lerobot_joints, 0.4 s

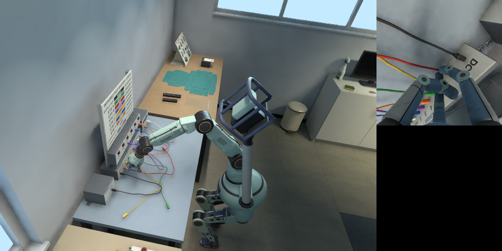R joints -18 26 83 -19 37 31, 622 167 46, 41 -1 -91, 91 -1 41, 13, tips 0 26 105, 7 4 147, -8 4 147. Torso joints 104. Base. Camera 212 1174 1236, 6 -79 -61, -98 -16 10
{"j1.pos": -18.5, "j2.pos": 25.9, "j3.pos": 83.1, "j4.pos": -19.4, "j5.pos": 37.2, "j6.pos": 31.2, "grip.pos": 9, "thumb_x.pos": 0.0, "thumb_y.pos": 26.0, "thumb_z.pos": 104.9, "index_x.pos": 7.3, "index_y.pos": 3.9, "index_z.pos": 147.3, "middle_x.pos": -7.8, "middle_y.pos": 4.4, "middle_z.pos": 146.8, "t1.pos": 103.8, "forward.pos": 0.0, "left.pos": 0.0, "turn_left.pos": 0.0}

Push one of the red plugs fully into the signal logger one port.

{"j1.pos": -18.1, "j2.pos": 27.6, "j3.pos": 80.2, "j4.pos": -18.4, "j5.pos": 38.4, "j6.pos": 29.9, "grip.pos": 9, "thumb_x.pos": 0.0, "thumb_y.pos": 27.0, "thumb_z.pos": 106.9, "index_x.pos": 6.3, "index_y.pos": 4.8, "index_z.pos": 146.0, "middle_x.pos": -5.7, "middle_y.pos": 4.1, "middle_z.pos": 146.5, "t1.pos": 103.8, "forward.pos": 0.0, "left.pos": 0.0, "turn_left.pos": 0.0}
